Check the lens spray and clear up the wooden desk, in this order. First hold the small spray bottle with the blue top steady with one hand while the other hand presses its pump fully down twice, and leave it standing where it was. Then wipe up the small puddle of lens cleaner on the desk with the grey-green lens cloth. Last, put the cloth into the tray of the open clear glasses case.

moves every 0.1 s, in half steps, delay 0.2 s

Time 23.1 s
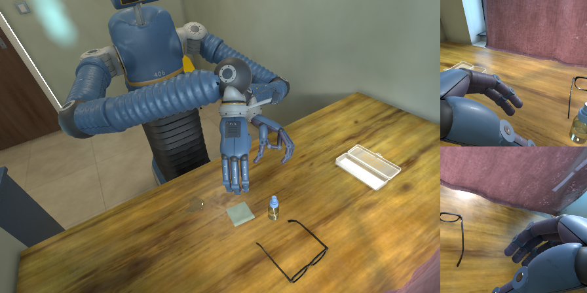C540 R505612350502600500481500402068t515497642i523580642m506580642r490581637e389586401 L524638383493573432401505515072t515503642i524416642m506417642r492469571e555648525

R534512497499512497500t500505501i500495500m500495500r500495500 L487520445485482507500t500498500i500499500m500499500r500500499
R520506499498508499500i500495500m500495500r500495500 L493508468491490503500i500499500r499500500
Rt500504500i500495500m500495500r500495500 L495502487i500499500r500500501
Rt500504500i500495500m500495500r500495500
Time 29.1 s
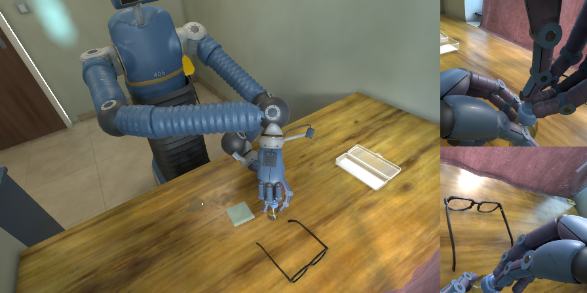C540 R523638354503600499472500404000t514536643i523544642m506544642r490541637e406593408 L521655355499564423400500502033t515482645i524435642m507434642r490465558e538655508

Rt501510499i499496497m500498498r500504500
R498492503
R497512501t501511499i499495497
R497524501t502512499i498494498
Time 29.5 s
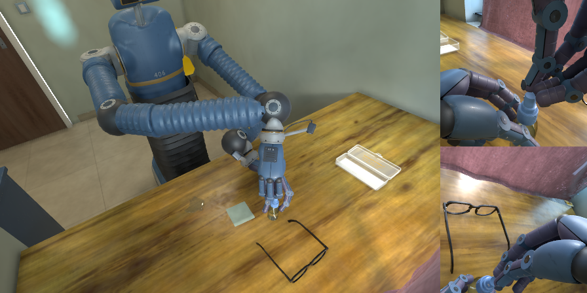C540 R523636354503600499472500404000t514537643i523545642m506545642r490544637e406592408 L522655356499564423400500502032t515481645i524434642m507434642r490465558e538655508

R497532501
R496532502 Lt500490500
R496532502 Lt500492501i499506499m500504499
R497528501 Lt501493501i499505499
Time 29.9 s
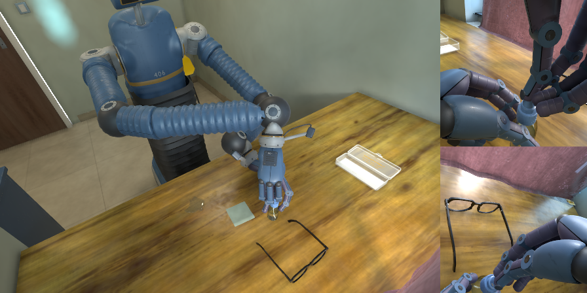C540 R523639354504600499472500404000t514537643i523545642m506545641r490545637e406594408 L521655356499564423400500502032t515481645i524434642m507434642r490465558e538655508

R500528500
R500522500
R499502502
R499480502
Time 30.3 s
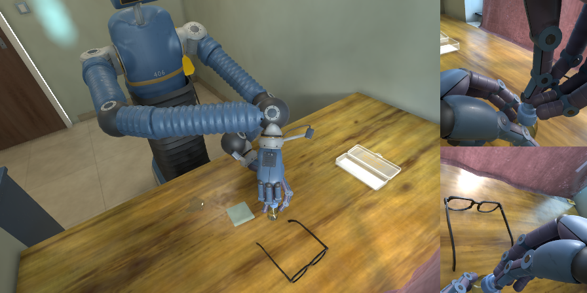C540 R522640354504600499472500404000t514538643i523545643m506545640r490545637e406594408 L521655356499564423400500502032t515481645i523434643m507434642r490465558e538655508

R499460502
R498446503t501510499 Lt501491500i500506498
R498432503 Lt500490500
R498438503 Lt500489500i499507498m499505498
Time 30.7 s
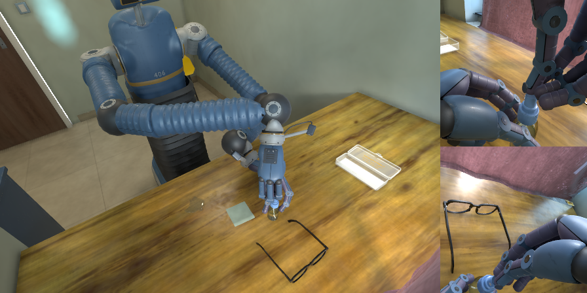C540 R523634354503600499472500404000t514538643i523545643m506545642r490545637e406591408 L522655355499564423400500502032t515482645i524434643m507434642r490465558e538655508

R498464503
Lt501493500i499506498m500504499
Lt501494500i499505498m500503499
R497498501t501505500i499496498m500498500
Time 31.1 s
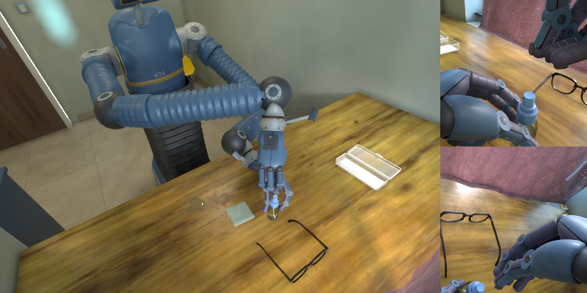C540 R523626354503600499472500404000t514538643i523545643m506545642r490545637e407586409 L521655356499564423400500502032t515481645i524434643m506434642r490465558e538655508

Rt501502500i500498499
Rm500499500
Rt500503500
R484492499500496500500t500497500i501504500m500505500r499506501e495516497 Lt500497500i500502499m500501499
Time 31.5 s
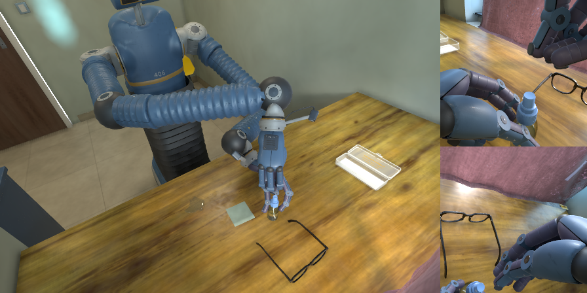C540 R523626354503600499472500404000t515536643i523546643m506545642r490545637e407586409 L521655356499564423400500502033t515482644i524434642m506434642r490465558e538655508

R466484493500490500500t500481501i502519502m500521503r499522502e470512484 Lt500501500i500499500m500499500
R439474487500484500500t501473500i501531501m500534501r500534500
R416464484500480500500t500468498i499525499m500525499r501525499 Lt500501500
R403456482500476500500t500479498i498520498m500514498 L497496501t500501500i500499500m500499500
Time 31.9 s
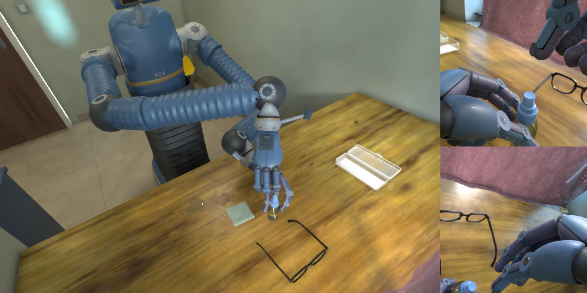C540 R517623353503600499478499402031t515520644i525564644m506566644r489567639e399587405 L521655355499564423400500502035t515483644i524433642m506433642r490465558e538655508

R399454481502472501500m500508499r500508499 Lt500502500i500498500m500498500
R395454479502472501500 L499488512t500507500i500494500m500494500r500501502
R395454479502472501500 L499476526t500509499i500492500m500492500r500502506
R394452481501472503500e395504484 L499462543t500508499i500493500m500493500r501502506
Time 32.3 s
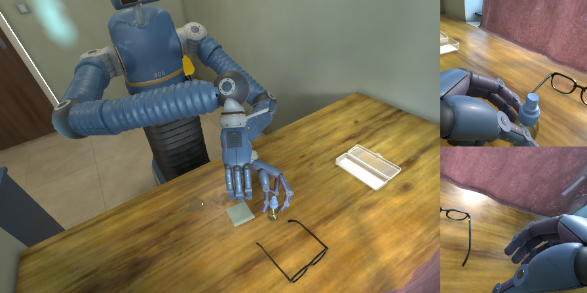C540 R496615349503600499497499400069t515499643i523584642m506583642r490584637e375584397 L521654356499564423400500502041t515486644i524430642m506430642r490465558e539655508

R396452482501472503500e399502489 L499452555r501501507
R396454482502472501500 L499450555505506496500r501502506
R397454480502472501500 L491458545512516493500r500502505e532476517
R397452480500472500500 L485466526517524490500
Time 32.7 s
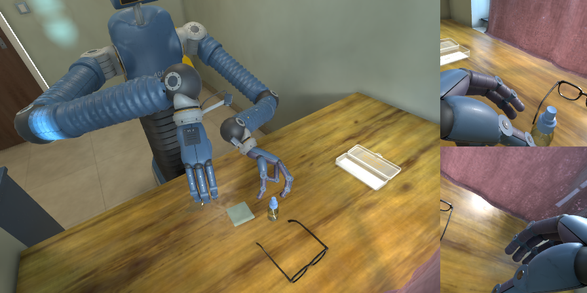C540 R475606344501600500518499402070t515499643i523584642m506584642r490585637e351582394 L521646366498565424400501503055t515493644i524423642m506423642r492468567e544654514

R397452480500472500500 L482476509521528488500
R399456481502472501500 L481486499523530487500r500500501
R403458482501474503500 L482490495522530489500
R421464487501478503500 L481492492521530488500
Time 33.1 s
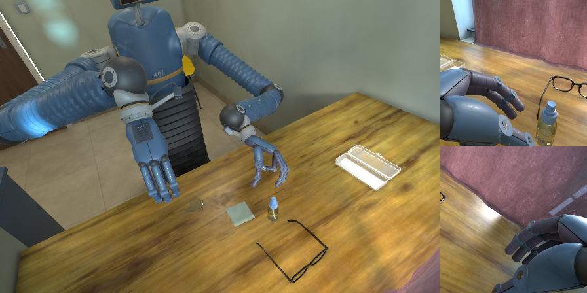C540 R453597339501600500537499407070t515499643i523584642m506584642r490585637e330581395 L517642369491576435403508522056t515494644i524423642m506423642r491469570e549647514

R444470490500484500500 L481494489521530488500e506462480
R469482496500490500500 L481494489521530488500
L481494489522530489500
L478494490522530489500
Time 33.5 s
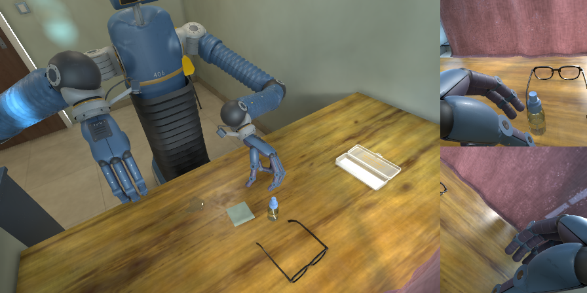C540 R440591337500600500549499413070t515499643i523584642m506584642r490585637e319581397 L513642368486586450411511544056t515494644i524423642m506423642r491469571e551639511

L478492490521530488500
L480494491522530486500
R499494504 L478494490522530486500
L477492487521530488500
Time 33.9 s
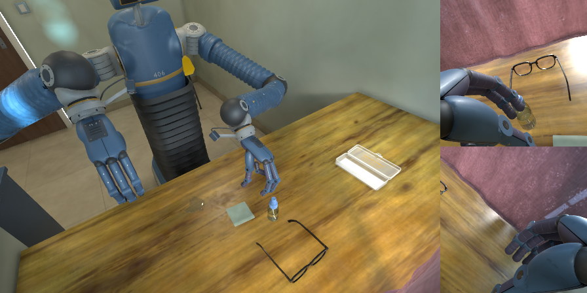C540 R440591337500600500549500413070t515499643i523584642m506584642r490585637e319581397 L508642366485594468424510564056t515494644i524423642m506423642r491469571e550632505

L476496489521530488500e484464467
L478496490521530488500
L478494490521530488500
L478496490521528488500
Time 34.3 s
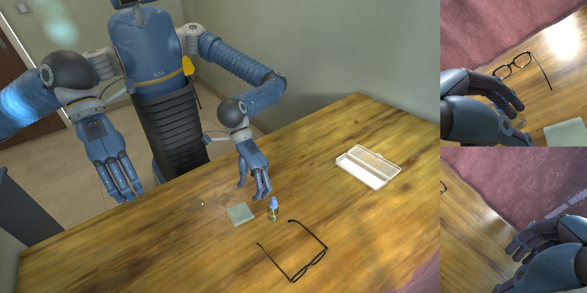C540 R440591337500600500549500413070t515499643i523584642m506584642r490585637e319580397 L503642364489598486440505580056t515494644i524423642m506423642r491469571e547624499

L478496490520528489500
L481496492516524491500
L488496497512516493500
R502496504 L493494500508510496500
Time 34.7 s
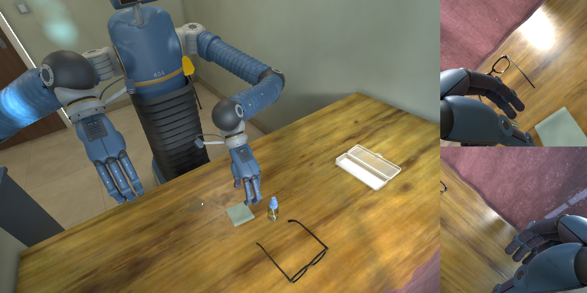C540 R440591337500600500549500413070t515499643i523584642m506584642r490585637e319580397 L499642362496600501457497590056t515494644i524423642m506423642r491469571e543618492

hold
hold
hold
hold
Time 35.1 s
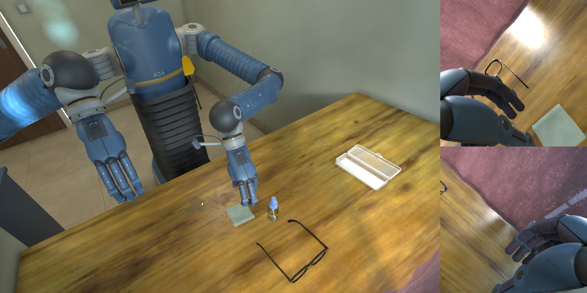C540 R440591337500600500549500413070t515499643i523584642m506584642r490585637e319580397 L498642362498600505461494592056t515494644i524423642m506423642r491469571e541617491

hold
R502494504
L502498504
hold
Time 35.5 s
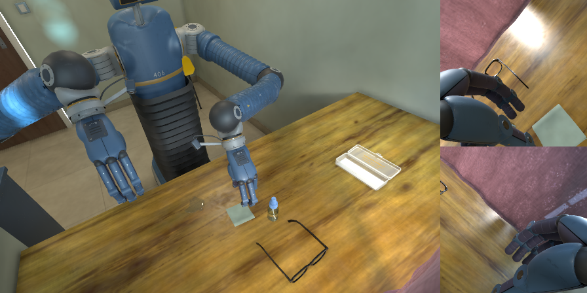C540 R440591337500600500549500413070t515499643i523584642m506584642r490585637e319580397 L498642362498600505461495592056t515494644i524423642m506423642r491469571e541617491

hold
hold
L498512499t500497501i500503500m500503500
L496532495t500495501i500506500m500506500
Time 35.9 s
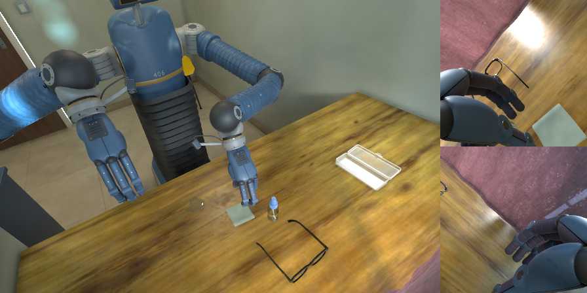C540 R440591337500600500549500413070t515499643i523584642m506584642r490585637e319580397 L499642362498600505461495592056t515494644i524423642m506423642r491469571e542617491

L496556492e486526495
L495568489t500497500i500505500m500506500e485530494
R502496504 L494564491t500497500i500505500m500505500e483532496
L495552497t500497500e485530497
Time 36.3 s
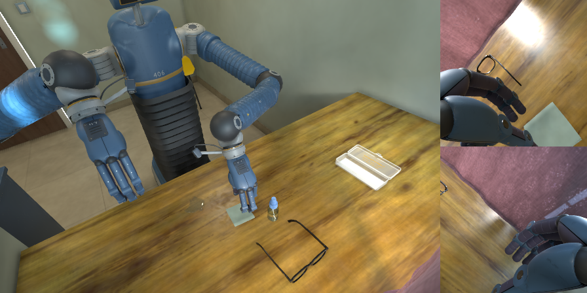C540 R440591337500600500549500413070t515499643i523584642m506584642r490585637e319580397 L498653360498600505461494592044t515489645i524429642m506430642r491469571e540621491

L497536501t500496500i500503500
L499524502t500499500m500502499
R501496503 L501512503t500495501i500504499m500504499r500499498
L501504503t500499500i500499500m501500500r500499500
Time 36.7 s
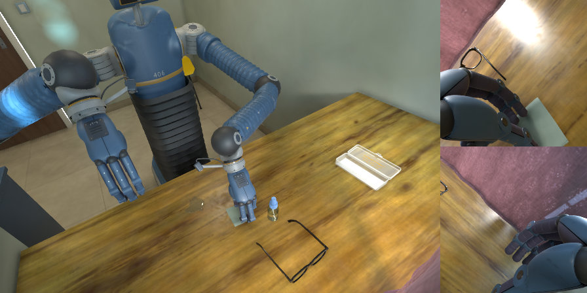C540 R440591337500600500549500413070t515499643i523584642m506584642r490585637e319580397 L497662359498600505461495592036t515485645i524434642m506434642r491469571e539626491

L501502503500498500500i500499500m500499500
Lt500496500i500501500m500501500r500500499
L501502503500500500500t500493501i500502500r500500496
Lt500494501i500502500m500502500
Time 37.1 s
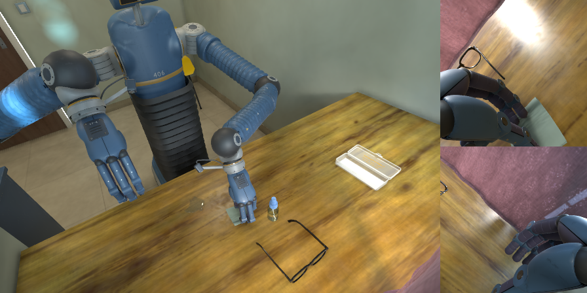C540 R440591337500600500549500413070t515499643i523584642m506584642r490585637e319581397 L497662359498600505460495592034t515485644i524436641m506435641r491468570e538626491

Lr500500496
Lt500495500i500502500m500502499r500499496
Lt501490501i499504500m500504499
L501502503t501487500i499505499m500505498r500499497
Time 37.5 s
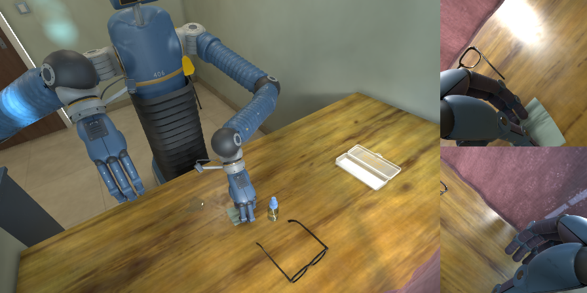C540 R440591337500600500549500413070t515499643i523584642m506584642r490585637e319581397 L497662359498600505460495592030t515482645i524438641m506438641r491468564e538626491

Lt501487500i499505499m500505499r500499497
L501500503t501488500i500504499m500504499r500499497
L495484504t501489500i500505500m500505500r500499497
L485468507t501490500i500505500m500505500r500499498
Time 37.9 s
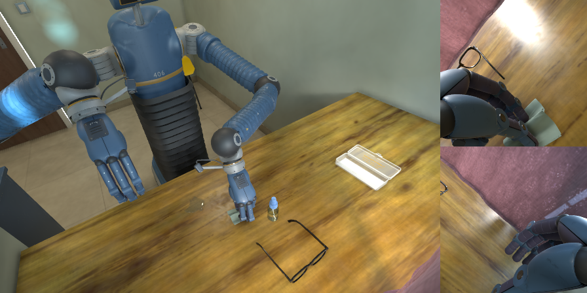C540 R440591337500600500549500413070t515499643i523584642m506584642r490585637e319581397 L497662359498600505460494592013t515472645i522444640m506444640r491466560e538626491

L469454510t500493499i500505499m500505500r499498498
L454454517t500494499i500506499m500505499
L435470521t500493499m500505499e482494483
L423490524t500492499i499506499m500505499e478502483
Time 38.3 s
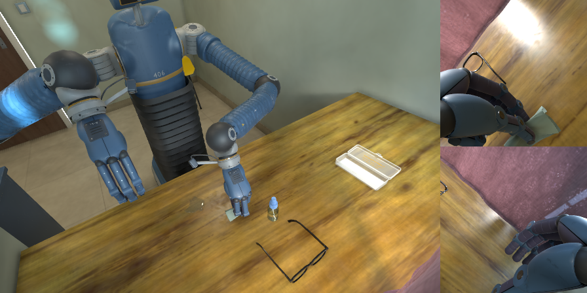C540 R440591337500600500549500413070t515499643i523584642m506584642r490585637e319580397 L491655361498600505460495592002t515465644i523448641m506449640r491464558e538624489

L414504526t500491499i499506499m500505499
L417506526t501490499m500505499
L434504522t501489499i499506498m500506499
L454502517
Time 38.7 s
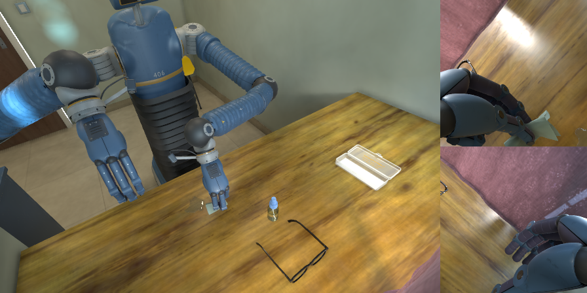C540 R440591337500600500549500413070t515499643i523584642m506584642r490585637e319581397 L474655365498600505460495592000t515466644i523450642m506450641r490464557e533625486

L477500509t501488499i499506498m499506498
hold
hold
hold
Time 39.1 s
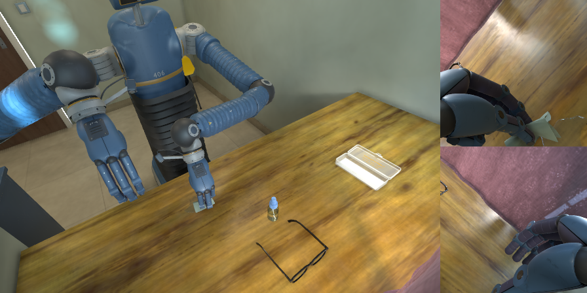C540 R440591337500600500549500413070t515499643i523584642m506584642r490585637e319580397 L468656367498600505460495592000t515466644i524451642m506451641r490464557e531627485

L501500503
L499512504
L501524506
L502528504
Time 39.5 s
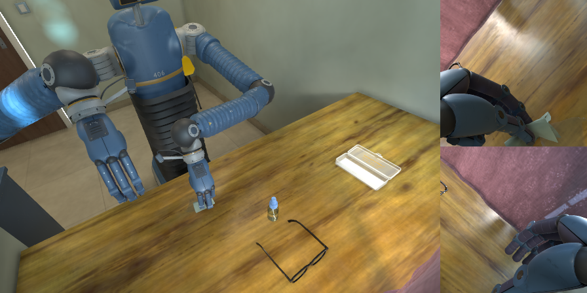C540 R440591337500600500549500413070t515499643i523584642m506584642r490585637e319580397 L468657367498600505460495592000t515466644i524451642m506451641r490464557e531627485

L500520507e498510503
L493510532e509510511
L483502554e516514519
L462502552
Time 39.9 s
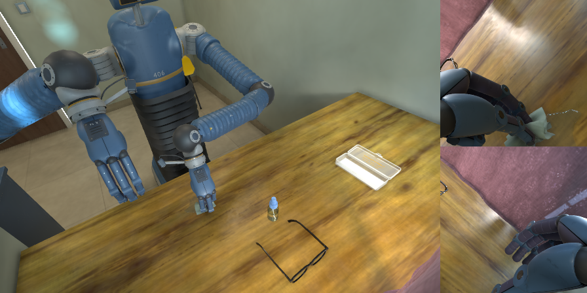C540 R440591337500600500549500413070t515499643i523584642m506584642r490585637e319580397 L467662369498600505460495592000t515466644i524451642m506451641r490464557e532629487

L442502531
L432502497
L437502469
L460500448e445490457
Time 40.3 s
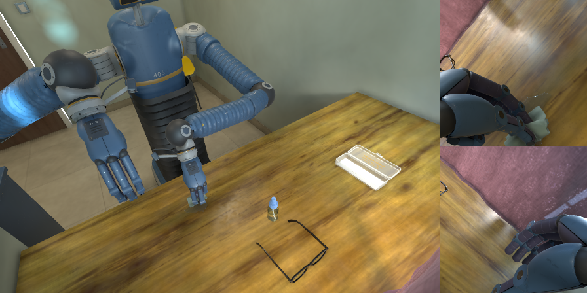C540 R440591337500600500549500413070t515499643i523584642m506584642r490585637e319581397 L458662375498600505460495592000t514466644i524451642m506451641r490464557e530632486

L490500440e458486466
L525500447e478488483
L551500465e501494498
L565500494
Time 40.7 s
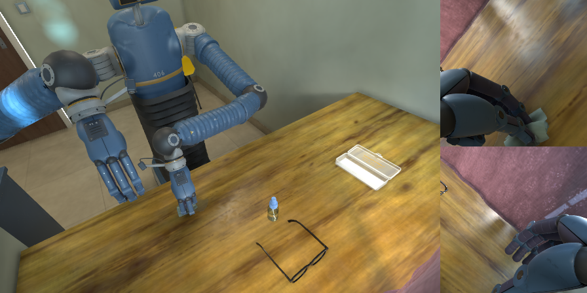C540 R440591337500600500549500413070t515499643i523584642m506584642r490585637e319581397 L454662364498600506460494592000t515467644i524452641m506452641r490464557e522629480

L565500522
L549500548
L524500560
L489500558e521514522
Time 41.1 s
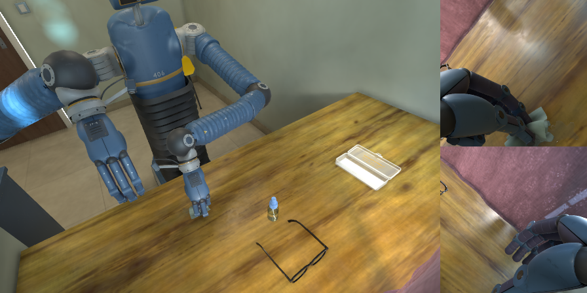C540 R440591337500600500549500413070t515499643i523584642m506584642r490585637e319581397 L466662367498600505460495592000t515466644i524452642m506452641r490464557e530630485

L463500547i498506498e499510504
R499496502 L442500521e474508485
L438502494e455504469
L448502467
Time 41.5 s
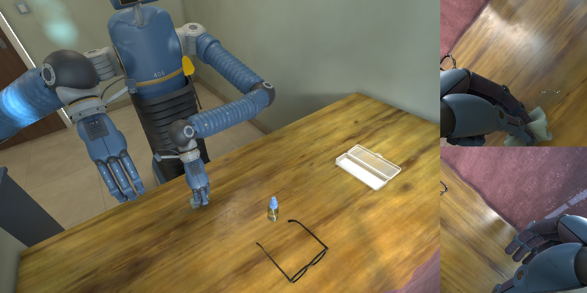C540 R440591337500600500549500413070t515499643i523584642m506584642r490585637e319580397 L460662375498600504460495592000t514466644i523452642m506452641r490464557e532631487

L469500450
L498500446
R502496504 L527500453
L550500476
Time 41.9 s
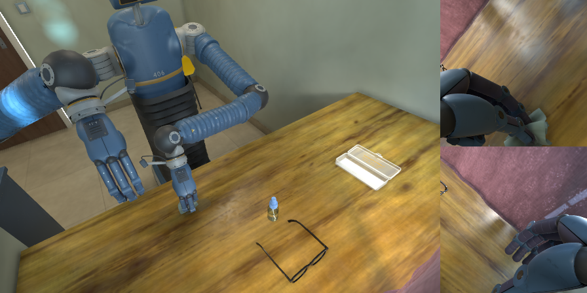C540 R440591337500600500549500413070t515499643i523584642m506584642r490585637e319580397 L453662366498600505460494592000t514467644i523452642m506452641r490464557e523630481

L560500500e528500516
L554500527e540504527
L538500543
L511500551
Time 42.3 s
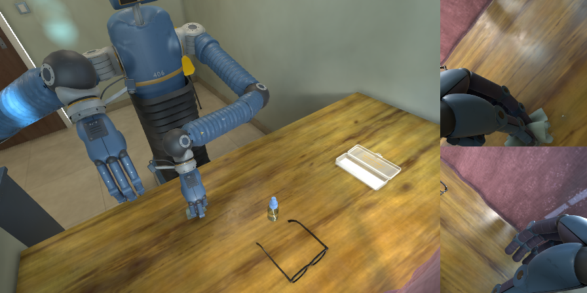C540 R440591337500600500549500413070t515499643i523584642m506584642r490585637e319581397 L463662365498600505460495592000t515467644i523452642m506452641r490464557e528629483

L487500547
R499496502 L466500532
L453502512
L454502490
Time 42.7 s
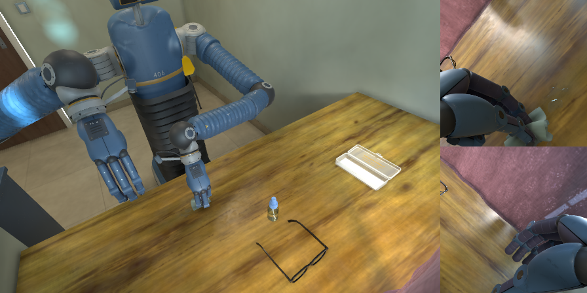C540 R440591337500600500549500413070t515499643i523584642m506584642r490585637e319581397 L462662373498600504460495592000t514467644i523452642m506452641r490464557e532631487

L465500473e460494470
L483500464e468490473
R502496504 L503502463
L523500474
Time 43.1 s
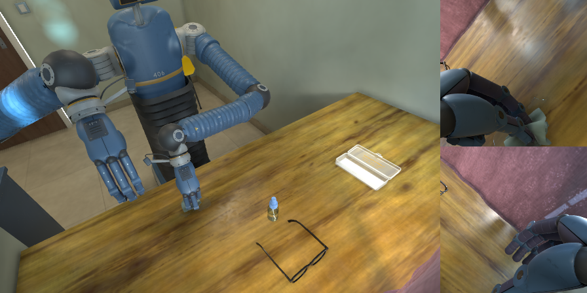C540 R440591337500600500549500413070t515499643i523584642m506584642r490585637e319580397 L455662369498600505460495592000t514467644i523452642m506452641r490464557e525630482

L535500488m500505498
L540500506
L532500520
L518500530
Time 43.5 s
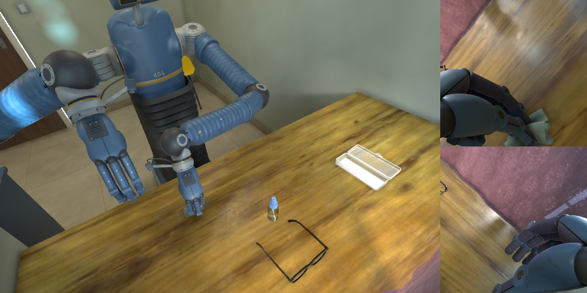C540 R440591337500600500549500413070t515499643i523584642m506584642r490585637e319581397 L461662366498600505460494592000t515467644i523452642m506452641r490464557e527629483

R501496503 L506500531
L489502526
L479502517
L475500505e484500489
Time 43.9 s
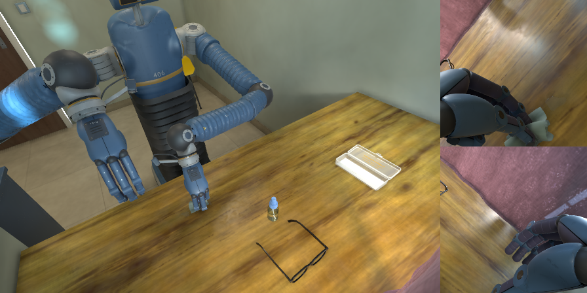C540 R440591337500600500549500413070t515499643i523584642m506584642r490585637e319581397 L462662371498600505460495592000t514467644i523452642m506452642r490464557e530631486

L477500494e480496484
L485502494
hold
hold
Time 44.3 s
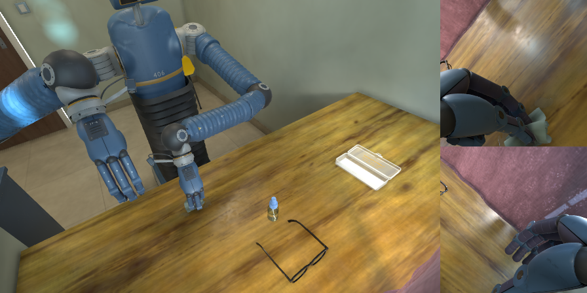C540 R440591337500600500549500413070t515499643i523584642m506584642r490585637e319581397 L458662370498600505460495592000t514467644i523452642m506452642r490464557e528630484

L484502528
L469502545
L479502520
L500502478
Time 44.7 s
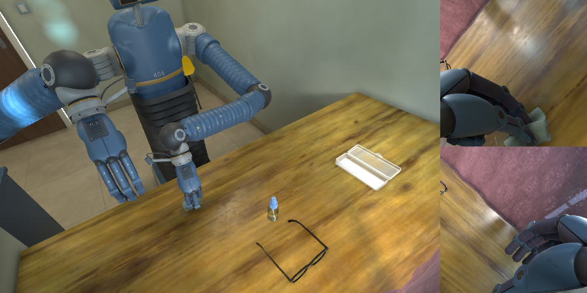C540 R440591337500600500549500413070t515499643i523584642m506584642r490585637e319581397 L455662374498600505460495592000t514467644i523452642m506452642r490464557e528632485

L515502447e474488477
L522502435e471484475
L525502439e474486477
L524502454
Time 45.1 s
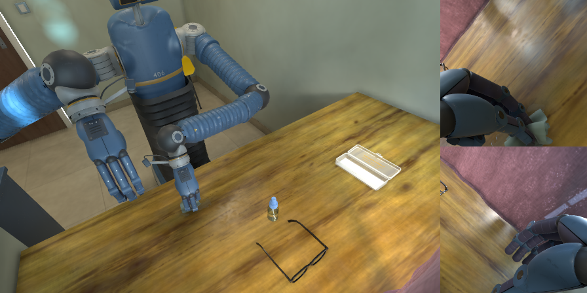C540 R440591337500600500549500413070t515499643i523584642m506584642r490585637e319580397 L456662366498600505460494592000t514468644i523453642m506453641r490464557e524629481

L515502493
L500502532
L488502560
L483502571
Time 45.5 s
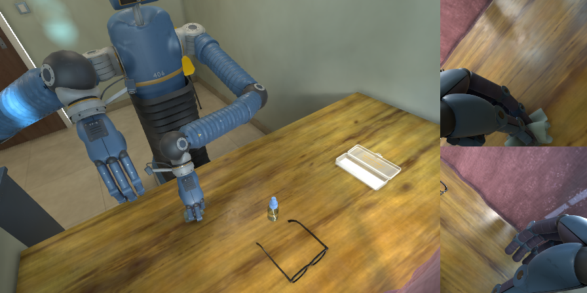C540 R440591337500600500549500413070t515499643i523584642m506584642r490585637e319581397 L459662363498600505460495592000t515467644i523452642m506452642r490464557e524629481

L483502571
L488502557e516512519
L504502519
L519502479
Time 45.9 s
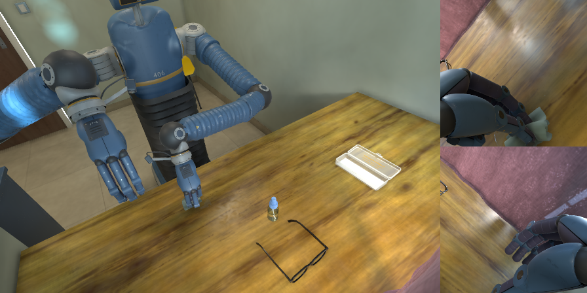C540 R440591337500600500549500413070t515499643i523584642m506584642r490585637e319581397 L456662375498600504460496592000t515467644i523452642m506452642r490464557e529632486

L533502452
L538502441
L538502444e484488481
L531502455e486488485
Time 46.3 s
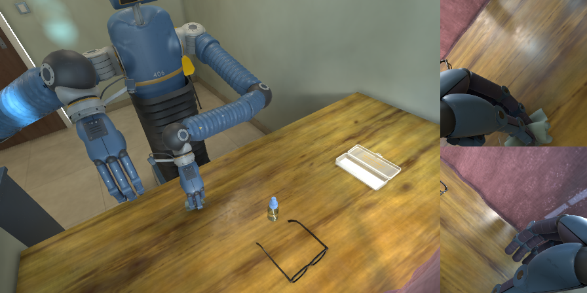C540 R440591337500600500549500413070t515499643i523584642m506584642r490585637e319580397 L461662368498600505460494592000t514468644i523453642m506453641r490464557e528630484

L511502491
L491502528
L474502555
L469502566
